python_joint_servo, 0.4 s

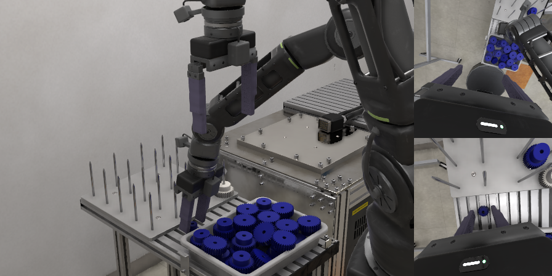R joints -26 76 -7 64 -24 38 34, 630 65 37, 21 2 -98, 13 -99 0, 46. L joints -22 7 -5 108 -19 73 24, 436 154 368, 0 0 -100, 0 -100 0, 110. Torso joints 443. Camera -210 816 714, 67 -64 -39, -70 -72 -2
right.servo_j([-0.451, 1.333, -0.129, 1.113, -0.422, 0.669, 0.588])
right.gripper.move(0.046)
left.servo_j([-0.391, 0.121, -0.088, 1.878, -0.339, 1.269, 0.425])
left.gripper.move(0.110)
torso.move(0.443)

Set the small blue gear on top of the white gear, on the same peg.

right.servo_j([-0.448, 1.347, -0.131, 1.105, -0.423, 0.662, 0.589])
right.gripper.move(0.013)
